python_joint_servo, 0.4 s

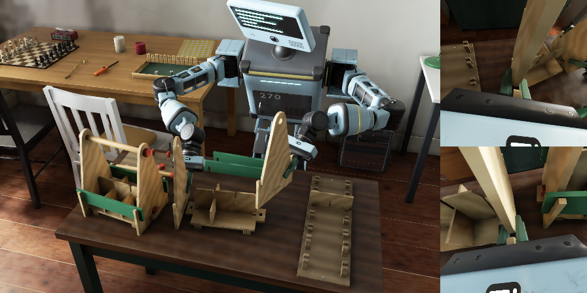R joints 117 44 -93 90 -140 47 61, 734 -244 67, 79 9 -60, 11 -99 0, 9. L joints 120 35 -82 96 -125 53 43, 695 95 173, 72 -37 -59, -45 -89 0, 9. Torso joints 315. Base. Camera 1784 204 1010, -79 -24 -56, -27 96 -2
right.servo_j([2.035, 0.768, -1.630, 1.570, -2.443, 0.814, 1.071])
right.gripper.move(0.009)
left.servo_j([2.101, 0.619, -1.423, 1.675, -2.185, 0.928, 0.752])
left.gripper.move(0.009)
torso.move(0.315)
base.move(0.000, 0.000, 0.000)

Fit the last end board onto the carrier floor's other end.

right.servo_j([2.033, 0.769, -1.629, 1.574, -2.450, 0.813, 1.076])
right.gripper.move(0.000)
left.servo_j([2.032, 0.492, -1.470, 1.654, -2.511, 1.144, 1.163])
left.gripper.move(0.000)
